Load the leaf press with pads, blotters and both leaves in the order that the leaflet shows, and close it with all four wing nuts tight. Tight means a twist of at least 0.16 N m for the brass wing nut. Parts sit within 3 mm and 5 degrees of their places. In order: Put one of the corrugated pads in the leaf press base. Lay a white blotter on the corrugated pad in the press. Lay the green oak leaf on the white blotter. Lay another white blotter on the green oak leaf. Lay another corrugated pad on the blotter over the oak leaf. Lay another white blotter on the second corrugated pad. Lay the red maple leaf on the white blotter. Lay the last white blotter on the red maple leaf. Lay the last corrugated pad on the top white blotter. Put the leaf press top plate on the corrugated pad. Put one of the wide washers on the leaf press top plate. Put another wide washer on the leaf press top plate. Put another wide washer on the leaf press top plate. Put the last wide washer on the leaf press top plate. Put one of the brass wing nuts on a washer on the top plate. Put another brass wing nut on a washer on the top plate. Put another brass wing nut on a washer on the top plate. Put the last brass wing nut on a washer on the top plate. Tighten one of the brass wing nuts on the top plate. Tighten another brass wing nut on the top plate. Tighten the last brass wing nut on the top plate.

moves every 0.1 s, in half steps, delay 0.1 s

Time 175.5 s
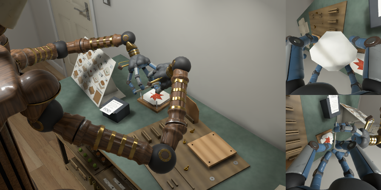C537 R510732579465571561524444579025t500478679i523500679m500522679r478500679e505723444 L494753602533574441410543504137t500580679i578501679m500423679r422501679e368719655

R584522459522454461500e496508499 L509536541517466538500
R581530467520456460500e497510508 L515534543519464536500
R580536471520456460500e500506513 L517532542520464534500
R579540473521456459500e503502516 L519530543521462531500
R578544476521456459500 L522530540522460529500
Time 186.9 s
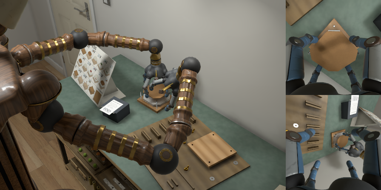C537 R522737564472583549515453587164t500408679i592500679m500592679r408500679e506717439 L507778629500600500429500430137t500580679i578501679m499423679r422501679e402695637

R521512478494494492500t500492500e503488497
R521512478496494492500t500494500e503486497
R521510478496494492500t500498500 Lr507498500
R521512478494494494500
R520514479494494494500t500501500
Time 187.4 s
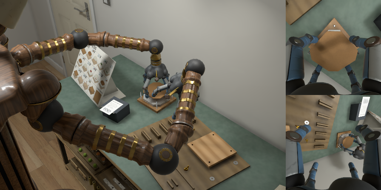C537 R528741558475586544506456590187t500397679i603500679m500603679r397500679e506715437 L507778629500600500429500430137t500580679i578501679m499423679r422501679e403695637

R520512479494494492500
R520512479494494492500
R520512479494494492500 Lr507499500
R518514479494494492500
R518514479494494494500
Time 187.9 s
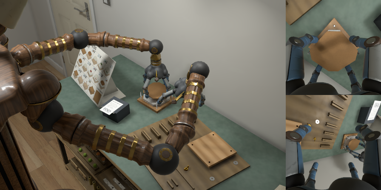C537 R535746552479590538498460592186t500397679i603500679m500603679r397500679e506713435 L507779629500600500429500430137t500580679i578501679m499423679r422501679e403695637

R520514479494492494500e505488504
R520514479494492492500e506486502
R520514479494494492500
R519514481494494494500
R520514479494494494500
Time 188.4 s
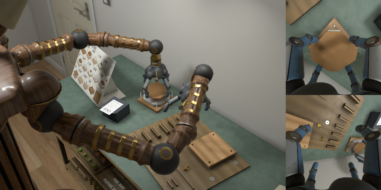C537 R541750546482593532489466593186t500397679i603500679m500603679r397500679e506711434 L507778629500600500429500430137t500580679i578501679m499423679r422501679e403695637

R518516479494494494500
R518516479494492494500
R517514481494492494500
R519514481494494494500
R519516481494494494500
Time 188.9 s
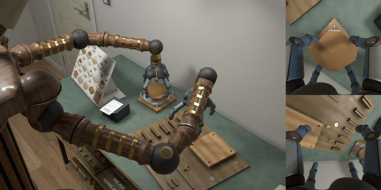C537 R547755540485595526481471594186t500397679i603500679m500603679r397500679e506710434 L507778629500600500429500430137t500580679i578501679m499423679r422501679e403695637

R519516481494492494500e503488503
R520516479494492494500
R520516479494494494500
R517518481494494494500
R517518483494492494500
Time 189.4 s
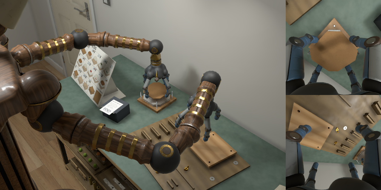C537 R553761535488597520473478594186t500397679i603500679m500603679r397500679e506708433 L507779629500600500429500430137t500580679i578501679m499423679r422501679e403695637

R517516481494492494500
R517516481494492494500 Lr507500500
R517518483494492494500
R519520483494494494500
R519518481494494494500 Lr507499500
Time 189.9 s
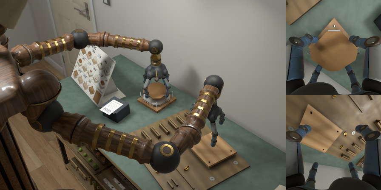C537 R559766529492599513465485592186t500397679i603500679m500603679r397500679e507708433 L507778629500600500429500430137t500580679i578501679m499423679r422502679e403695637

R517518483493492495500
R517520483493492495500
R517520483494494494500e505494510
R515520482494494494500
R515520482491492495500
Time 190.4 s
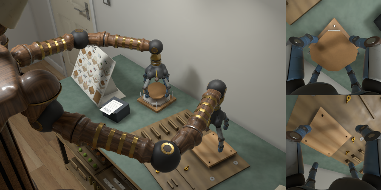C537 R565772524496600507458492590186t500397679i603500679m500603679r397500679e507708434 L507779629500600500429500430137t500580679i578501679m499423679r422501679e403695637

R514522484493492495500
R516522484494492494500
R513520486493494495500
R508516490495496496500
R504508495497496497500 Lr507498500
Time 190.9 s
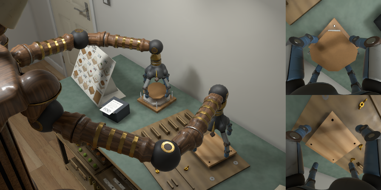C537 R570779520499600501452499588186t500397679i603500679m500603679r397500679e507708435 L507779629500600500429500430137t500580679i578501679m499423679r422501679e403695637

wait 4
Lr507499500
hold
hold
R496506501 L496510501
R493518502 L496524501
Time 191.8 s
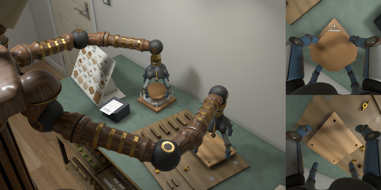C537 R570780519500600500451500587186t500397679i603500679m500603679r397500679e507708435 L507779629500600500429500430137t500580679i578501679m499423679r422501679e403695637

R495530502 L496532501
R496538501 L496532501
R496534501e499514510 L496528499
R496522501 L496518499
R498512499 L496510501
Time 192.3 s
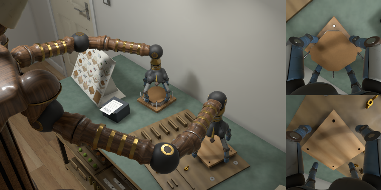C537 R570788520500600500451500587186t500397679i603500679m500603679r397500679e506712436 L507787629499600500429500430137t500580679i578501679m499423679r422501679e403700636

R498510499 L496506501
L498504499
hold
hold
R496498501t500502500i498500500m500498500r502500500 Li495499500m500503500r505500500
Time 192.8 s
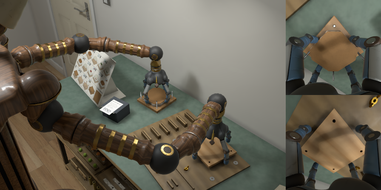C537 R570791520500600500451500587186t500397679i603500679m500603679r397500679e506713436 L507789629500600500429500430137t500580679i578501679m499424679r422501679e403701636

Rt500508500i492500500m500493500r507500500 Li498500500m500501500r502500500
Rt500511500i489500500m500489500r511500500 Lt500501500i501500500m500499500r499500500
Rt500510500i489500500m500489500r510500500 Lt500502500i501500500r499500500
Rt500506500i496500500m500496500r503500500 Lt500503500i502500500m500498500r498500500
Rt500495500i499500500m500499500 Li502500500m500498500r498500500
Rt500498501i493500501m500494501r505500501 Lt500501500
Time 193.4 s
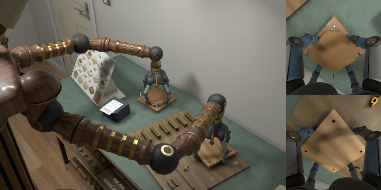C537 R570791520500600500451500587168t500406679i594500679m500594679r406500679e506714436 L507789629500600500429500430142t500583679i580501679m499422679r420501679e403701636

Rt500502502i488500502m500488502r511500502 Lt500499500i502500500m500497500r498500500
Rt500506502i486500502m500487502r513500502 Lr499499500
Rt500505501 Li501499500r499499500
hold
Rr512501501
Lm501499500
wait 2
R498490499 L496476501
R498480499 L492454504e503476503
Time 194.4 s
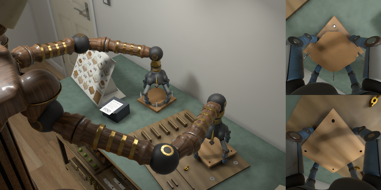C537 R570791520500600500451500587166t500406680i592499679m500591680r408499680e506714436 L507789629500600500429500430144t500582679i581500679m500419679r419500679e403701636

R497464501 L477436524e482466521
R493454508 L458428549e466466537
R474448538500498500500i487502501 L444432563e455470544
R456450571500494500500r512502501 L440440568t500497500i497500500m500503500r503500500e451470542
R447460592500494500500 L439448572t500491500i491500500m500509500r509500500
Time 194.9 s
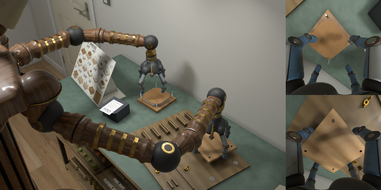C537 R568783523500600500450500587166t500406680i592499679m500591680r408499680e507710437 L499773637500600501429501430144t500582679i581500679m500418679r419500679e394692645

R444472595500494500500e517488565 L438452574t500488500i488500500m500512500r512500500
R444478595500494500500 L436454573i488500500m500512500r512500500
R444482595500492500500 L436454573t500495500i488500500m500512500r512500500
R442486594500492500500 L436458573t500493500i488500500m500512500r512500500e450480527
R444486595500494500500 L436458575t500489500i488500500m500512500r512500500e451478525
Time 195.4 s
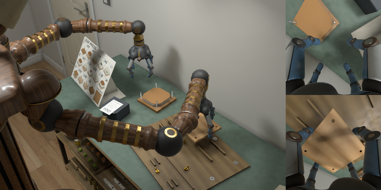C537 R553776548500600500445500583166t500406680i592499679m500591680r408499679e511707452 L483760657500600500429500430118t500570679i567500679m500432679r433500679e377685657

R443488597502494501500 L436458575t500488500i488500500m500512500r512500500e452482521
R441492596502494501500 L434462574t500488500i488500500m500512500r512500500e453486520
R441494596502494501500 L433464576t500487500i488500500m500512500r512500500e458486517
R444494595500492500500 L435462577t500487500i488500500m500512500r512500500e455484514
R444496595500492500500 L436462575500498500500t500487500i488500500m500512500r512500500e462482512
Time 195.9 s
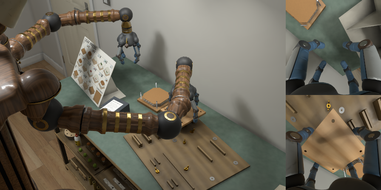C537 R538774575500600500440500580166t500406680i592499679m500591680r408499679e511706473 L465750678500600500429500430082t500552679i549500679m500450679r451500679e361679664

R442496594503494499500r513502501 L437464571t500487500i488500500m500512500r512500500e467482510
R442498594503494499500e482494593 L449468556t500487500i488500500m500512500r512500500
R444498595500494500500e475492601 L463476538t500487500i488500500m500513500r512500500
R444500593500494500500e470496600 L481486519t500487500i488500500m500513500r513500500
R444504593503494499500e466498596 Lt500487500i487500500m500513500r513500500
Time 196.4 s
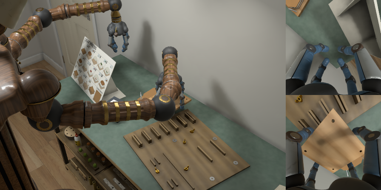C537 R522774601500600499435500576166t500406680i592499679m500591680r408499679e507705498 L451741695500600500429500429043t500532679i532500679m500468679r468500679e349674667

R446506593503494499500e459498598 Lt500497498i496500498m500504498r504500498
R446508589503494499500e456496597 Lt500494497i492500496m500508496r508500496
R454508571503494499500 L499496497t500497500i496500500m500504500r504500500
R468506548503496499500 Lt500497500i497500500m500503500r503500500
R486504523 Lt500498499i497500499m500503499r503500499
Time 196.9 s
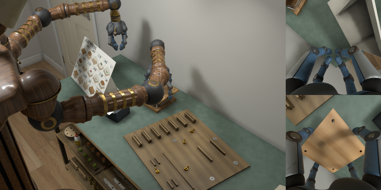C537 R508777626500600499431500572166t500406680i592499679m500591680r408499679e497704522 L450741696500600500429500429018t500519678i519500677m500481677r481500677e349674667

Lt500499501i499500501m500501501r501500501
Lt500499500i499500500m500502500r501500500
Lt500498499i497500498m500504498r504500498
R499496497 Lt500500501i500500501m500499500r500500501
Lt500501501
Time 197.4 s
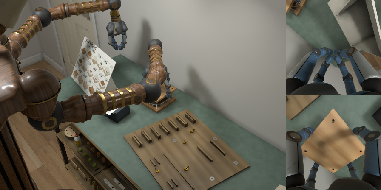C537 R506777629500600500431500572166t500406680i592499679m500591680r408499679e495704524 L450741696500600500429500429013t500517678i517500677m500484678r484500677e349674667

Li502500502
hold
hold
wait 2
R500496494 L500498494
L503496492
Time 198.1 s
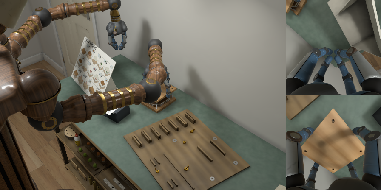C537 R506777629500600500431500572166t500406680i592499679m500591680r408499679e495704524 L450741696500600500429500429016t500518679i518500679m500482678r482500679e349674667

R502496494 L502496494
hold
hold
R496502499
R496504499
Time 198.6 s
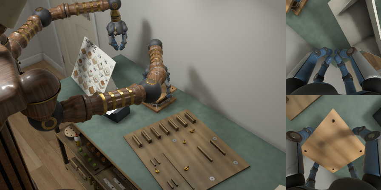C537 R507777629500600500431500572166t500406680i592499679m500591680r408499679e496704524 L451741696500600500429500429016t500518679i518500679m500482678r482500679e349674667

R497504497
R499502497
R499504497
R499504497
R499502496
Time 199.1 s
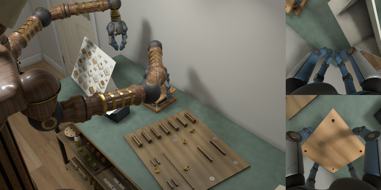C537 R506780629500600500431500572166t500406680i592499679m500591680r408499679e495705524 L451741696500600500429500429016t500518679i518500679m500482678r482500679e349674667

R499502496
Ri487503501
R499498497
hold
Ri487502502m501489501
hold
R499500497
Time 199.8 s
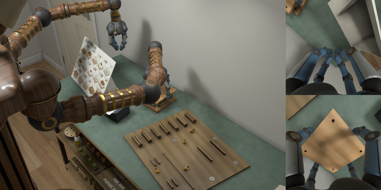C537 R506781629500600500431500572166t500406680i592500679m500592680r408499679e495706524 L451741696500600500429500429016t500518679i518500679m500482678r482500679e349674667

R499508496
R499516496m500489501
R499520497
R499518497
R499512497
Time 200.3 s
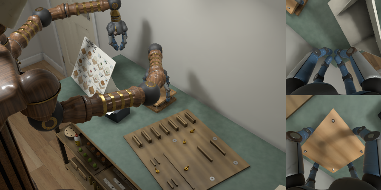C537 R506785629500600500431500572166t500406680i593500679m500592680r408499679e494708524 L451741696500600500429500429016t500518679i518500679m500482678r482500679e349674667

R499506497
R499504497t500503500i490502501m500492501r510501501
Rt500501500i497501500m500497500r503500500
R499500496t500499500i501500500m500501500r499500500
Rt500499500i501500500m500501500r499500500
Rt500498500i502500500m500502500r498500500
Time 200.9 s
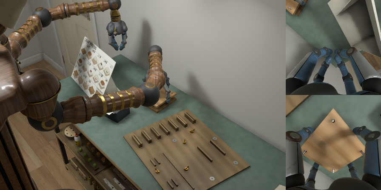C537 R506787629500600500431500572169t500405680i594500679m500594679r406499679e494709525 L450741696500600500429500429016t500518679i518500679m500482678r482500679e349674667

Rt500497500i502500500m500502500r498500500
Rt500496500i504500500m500504500r496500500
hold
Ri503500500m500503500r497500500
Rt500500499m500502500r498501500
Rt500500499m500502500
Ri501500500
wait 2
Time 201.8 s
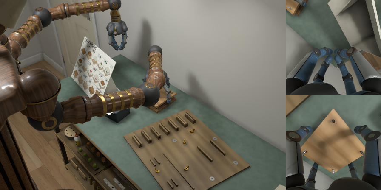C537 R506787629500600500431500572179t500401679i600500679m500599679r401500679e494709524 L451741696500600500429500429016t500518679i518500679m500482678r482500679e349674667

Rt500499500i503500499m500501500r497500499
Rt500497500i515500496m500503500r488500497
Rt500493500i526500491m500507500r468500489
Rt500492500i536500484m500508499r466500486
Rt500493500i528500485m500507500r468500483
Rr482500487
Ri507500495r490500492
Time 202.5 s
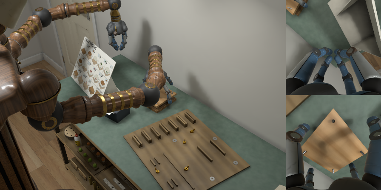C537 R506787629500600500431500572195t500391679i635500665m500608679r364500665e494709524 L451741696500600500429500429016t500518679i518500679m500482678r482500679e349674667

Ri505500497
Ri504500497r497500497
R499486497i503500498r495500496
R499466497
R505458487t500506500m500494500r497500497e508478496
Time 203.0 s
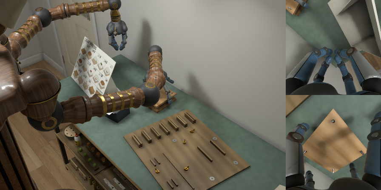C537 R506786629500600500431500572195t500390679i643500660m500610679r357500661e494709524 L451741696500600500429500429016t500518679i518500679m500482678r482500679e349674667

R511466468t500511500m500488500r499500499e517482481
R516476453t500511500
R518484449t500509499m500490499
R518486449t500506499m500490499
R517488451t500505500m500489500
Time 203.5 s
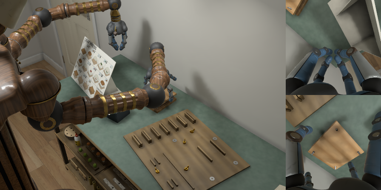C537 R509778621500600501431500572175t500403679i645500658m500597679r354500657e500706516 L451741696500600500429500429016t500518679i518500679m500482678r482500679e349674667

R517490451t500506500m500489500
R518490449t500507500m500488500e516498461
R518490447t500508500m500489500e516496461
R518492447t500508500m500488500e513500462
R518494449t500508500m500488500
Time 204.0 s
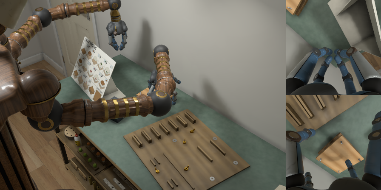C537 R515776608500600501431500572147t500413679i645500658m500579679r354500657e506706502 L450741696500600500429500429016t500518679i518500679m500482678r482500679e349674667

R518494449t500508500m500488500
R518494449t500508500m500488500
R518494449t500508500m500488500
R518494449t500508500m500488500
R518496449t500511500m500488500e508496465
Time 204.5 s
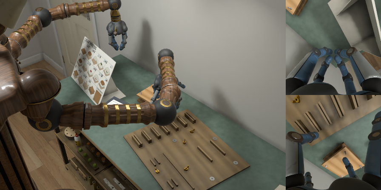C537 R520774594500600501430500572116t500426679i645500658m500562679r354500657e509707489 L451741696500600500429500429016t500518679i518500679m500482678r482500679e349674667

R518496449t500512500m500488500
R518496447t500512500m500488495
R518496449t500512500m500488490
R518496449t500512500m500489488
R518498449t500512499m500488489
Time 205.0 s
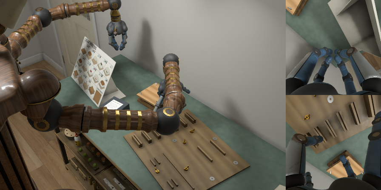C537 R525774581500600501430500572080t500443679i645500658m500543674r354500657e511707476 L451741696500600500429500429016t500518679i518500679m500482678r482500679e349674667

R518498449t500512493m500488493e502498463
R518498449t500511489m500490496
R517496451t500510487m500497498
R515498450t500512491m500497500
R518500449t500510495m500498500
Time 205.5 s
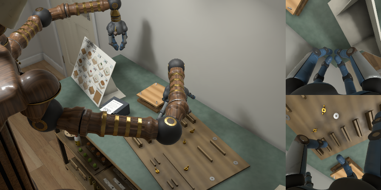C537 R530773567500600501431500572045t500463668i645500658m500527663r354500657e512708463 L451741695500600500429500429016t500518679i518500679m500482678r482500679e349674667

R518500449t500507498
R518498449t500499502m500498499e499494468
R518498449498498499500t500495502i499500501m500495498r504500503
R517500451t500497499i501500499m499500500r501500500
R515502450t500505498m500501501r499500499
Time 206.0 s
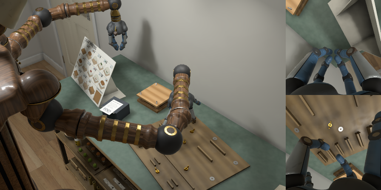C537 R536774553500600500430500572035t500470665i645500659m500525662r355500658e511707451 L451741695500600500429500429016t500518679i518500679m500482678r482500679e349674667

R518502449
R518500449
R515500450t500501500m500501500
R515500450e493498470
R517502451e493496470
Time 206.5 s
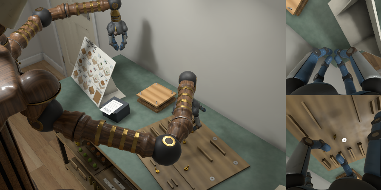C537 R541774540500600500430500571031t500474663i645500659m500525663r354500657e508709440 L451741695500600500429500429016t500518679i518500679m500482678r482500679e350674667

R517502451e492498470
R517502451e491500471
R517504451
R517504451
R516504448
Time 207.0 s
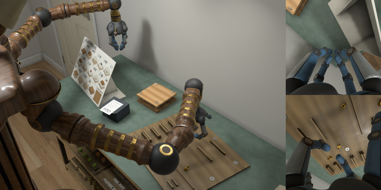C537 R546775527500600500430500571032t500474663i645500659m500526663r354500657e505708430 L451741695500600500429500429016t500518679i518500679m500482678r482500679e350674667

R515504450
R517504451
R517506451e491498478
R517506451e491496478
R517506451e489500477
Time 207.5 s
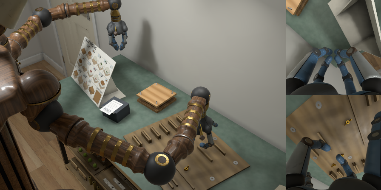C537 R551777513500600500430500571032t500474663i645500659m500526663r354500657e502709421 L451741695500600500429500429016t500518679i518500679m500482678r482500679e350674667

R515506452e488504479
R515508452e488502479
R516508453
R517508451
R515510452
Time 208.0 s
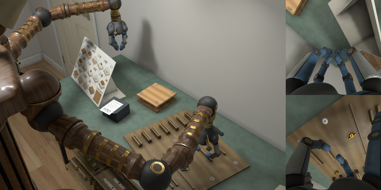C537 R556780500500600500430500571032t500474663i645500659m500526663r354500657e498709413 L451741695500600500429500429016t500518679i518500679m500482678r482500679e350674667

R515512452
R514514454
R514516454
R515518457e491502488
R515522457e494502492
